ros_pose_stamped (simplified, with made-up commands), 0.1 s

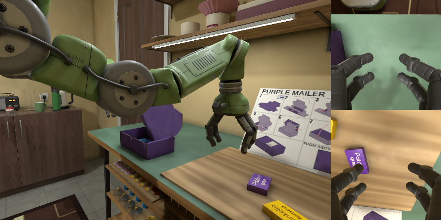R 522 -240 958, 11 0 -99, -18 98 -2, 72, tips 19 -44 147, 18 44 146, -18 44 146, -18 -44 147. L 453 412 952, 0 -21 -98, 0 98 -21, 42, tips 19 29 146, 18 -29 146, -18 -28 146, -18 29 147. Base. Camera 46 -523 1136, 62 77 -16, 78 -63 1
right_pose: {position: {x: 0.5219, y: -0.2403, z: 0.9576}, orientation: {x: -0.089, y: 0.994, z: -0.007, w: 0.057}}
right_gripper: {position: 0.0721}
right_thumb: {thumb_x: 0.0186, thumb_y: -0.0440, thumb_z: 0.1469}
right_index: {index_x: 0.0184, index_y: 0.0442, index_z: 0.1463}
right_middle: {middle_x: -0.0184, middle_y: 0.0438, middle_z: 0.1465}
right_ring: {ring_x: -0.0184, ring_y: -0.0436, ring_z: 0.1465}
left_pose: {position: {x: 0.4530, y: 0.4122, z: 0.9520}, orientation: {x: -0.002, y: 0.995, z: -0.104, w: 0.001}}
left_gripper: {position: 0.0415}
left_thumb: {thumb_x: 0.0187, thumb_y: 0.0289, thumb_z: 0.1462}
left_index: {index_x: 0.0184, index_y: -0.0286, index_z: 0.1463}
left_middle: {middle_x: -0.0184, middle_y: -0.0280, middle_z: 0.1460}
left_ring: {ring_x: -0.0184, ring_y: 0.0291, ring_z: 0.1466}
base: {forward: 0.0000, left: 0.0000, turn_left: 0.000}

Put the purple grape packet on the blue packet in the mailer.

right_pose: {position: {x: 0.5383, y: -0.2875, z: 0.9562}, orientation: {x: -0.107, y: 0.993, z: -0.014, w: 0.046}}
right_gripper: {position: 0.0725}
right_index: {index_x: 0.0184, index_y: 0.0438, index_z: 0.1463}
right_middle: {middle_x: -0.0184, middle_y: 0.0435, middle_z: 0.1465}
right_ring: {ring_x: -0.0184, ring_y: -0.0430, ring_z: 0.1465}
left_pose: {position: {x: 0.4527, y: 0.4122, z: 0.9521}, orientation: {x: -0.002, y: 0.995, z: -0.103, w: 0.001}}
left_thumb: {thumb_x: 0.0187, thumb_y: 0.0289, thumb_z: 0.1461}
left_index: {index_x: 0.0184, index_y: -0.0287, index_z: 0.1463}
left_middle: {middle_x: -0.0184, middle_y: -0.0283, middle_z: 0.1461}
left_ring: {ring_x: -0.0184, ring_y: 0.0282, ring_z: 0.1461}
base: {forward: 0.0000, left: -0.0002, turn_left: 0.000}
